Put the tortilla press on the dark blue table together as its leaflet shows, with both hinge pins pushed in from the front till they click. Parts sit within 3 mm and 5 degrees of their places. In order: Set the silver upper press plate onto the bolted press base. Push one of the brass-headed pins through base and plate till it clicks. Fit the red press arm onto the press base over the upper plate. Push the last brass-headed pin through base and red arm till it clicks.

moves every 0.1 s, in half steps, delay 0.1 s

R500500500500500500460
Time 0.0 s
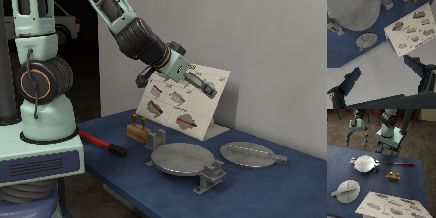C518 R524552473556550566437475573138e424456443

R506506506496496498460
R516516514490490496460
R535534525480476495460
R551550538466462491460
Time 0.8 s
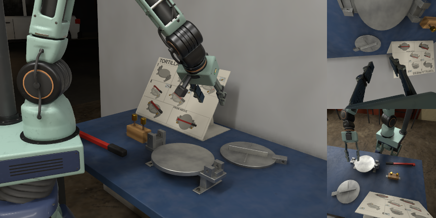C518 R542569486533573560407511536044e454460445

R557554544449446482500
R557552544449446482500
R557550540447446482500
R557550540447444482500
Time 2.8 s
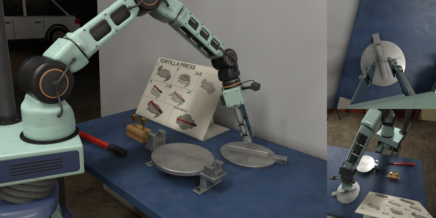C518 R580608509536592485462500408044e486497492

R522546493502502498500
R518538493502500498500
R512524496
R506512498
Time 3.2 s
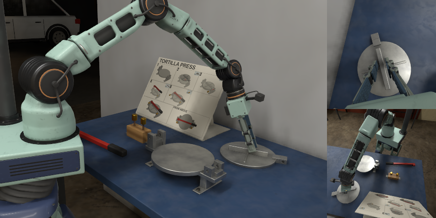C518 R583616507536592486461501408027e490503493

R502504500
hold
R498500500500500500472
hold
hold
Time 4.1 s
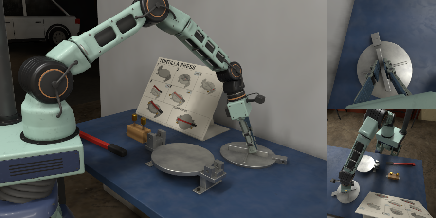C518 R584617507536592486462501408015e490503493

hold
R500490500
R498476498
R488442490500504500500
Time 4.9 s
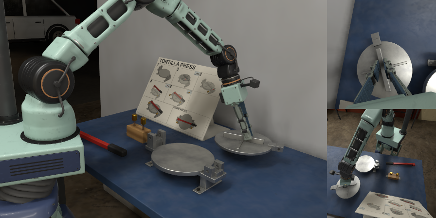C518 R571599500535592482453501412015e477486489

R398450437500518502500
R396460437498518502500
R392464433498520502500
R392472433498520502500
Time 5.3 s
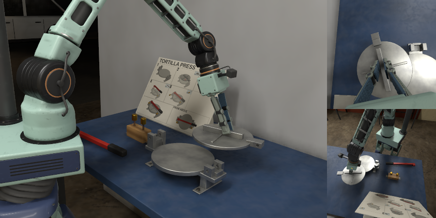C518 R546590484532592477440501420015e460471483

R394480435500520502500
R400490439500520502500
R410498445498518502500
R441506464498512502500
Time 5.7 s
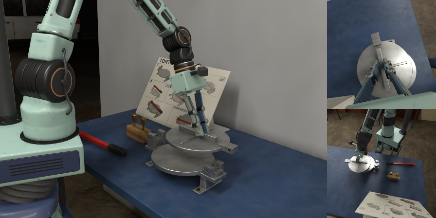C518 R527589472529592474431501428015e446463474

R469510483498508502500
hold
hold
hold
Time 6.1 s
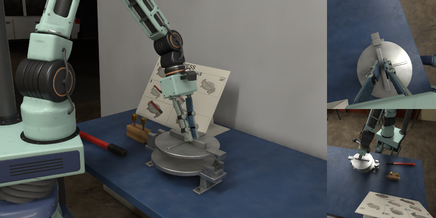C518 R524591470527592472428500431015e446463474

hold
hold
R492502504506500494500
R486510508512500490500
R480516511514500488500
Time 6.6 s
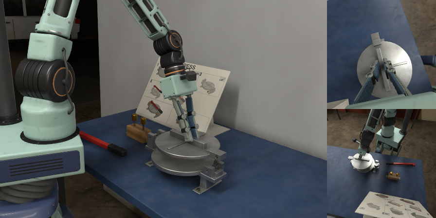C518 R523592470530592475428505431015e444462473

R480516511512502490500
R486512506508502494500
R494506502
R496500500
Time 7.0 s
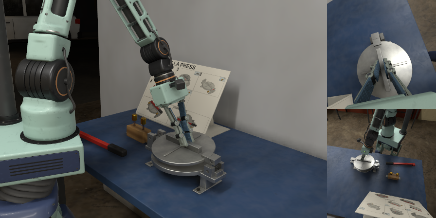C518 R520596472537591481428515432015e442463475

R496498498
R496498498498498502500
R498502500496500504500
R502506502494502506500
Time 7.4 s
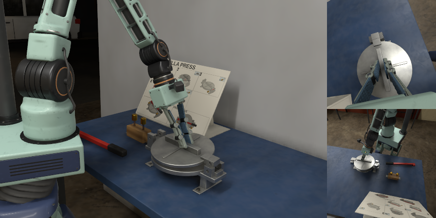C518 R519598472536591481429513431015e443463476

R504510500492502508500
R506512502490500510500
R506512502490500510500
R504508502494500506500
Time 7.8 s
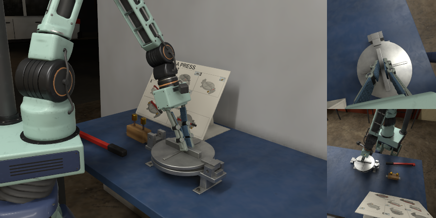C518 R521601472529592474428503431015e449467482

R502504498
R500502498
R500504498
R500506498
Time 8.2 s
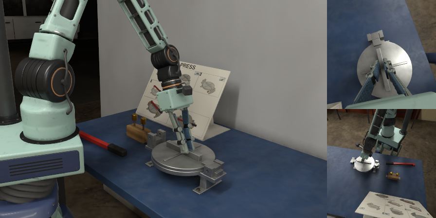C518 R521602472527592473428501431015e451468482

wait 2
R500510498500500500510
hold
R502506498
hold
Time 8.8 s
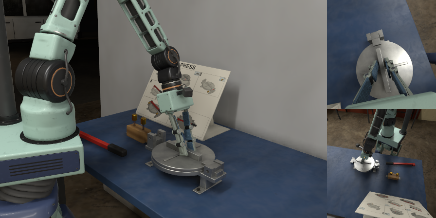C518 R522603472527592473428501431026e451468483

hold
R498498500
R496490502
R492478506500500500514
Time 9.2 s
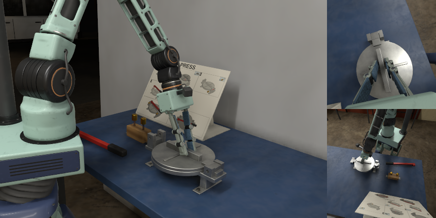C518 R521602472527592473428501431026e450468482

R488458512
R486442514
R492440510
R498452504
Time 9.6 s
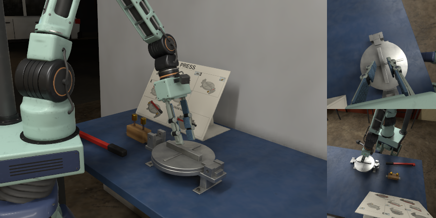C518 R519591475527592473428501431040e443462474

R502474500
R502492498
hold
R500500500
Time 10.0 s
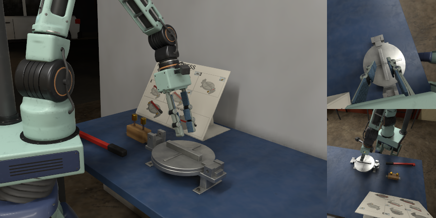C518 R519588474527592473428501431040e442461471

hold
B494503500
B485507500
B474512500
B464517501
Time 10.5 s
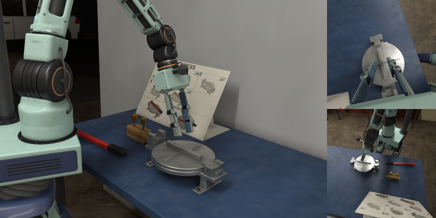C518 R513588475527592473428500431040e436461471

B455521501
B448523501
B445525501
B442527501
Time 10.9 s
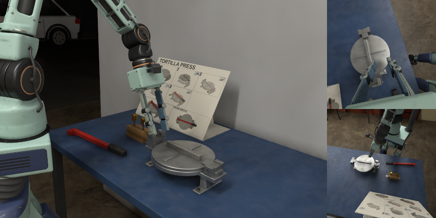C518 R492588476527592473428500431040e412461473

B442527501
B445525501
B448524500
B454521500
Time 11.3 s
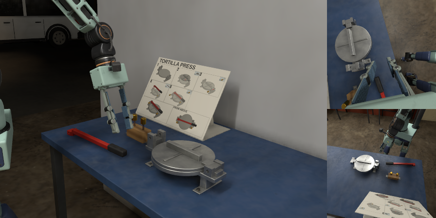C518 R464588478527592473428501430040e384461474

B463517501
B472513501
B482508500
B492504500
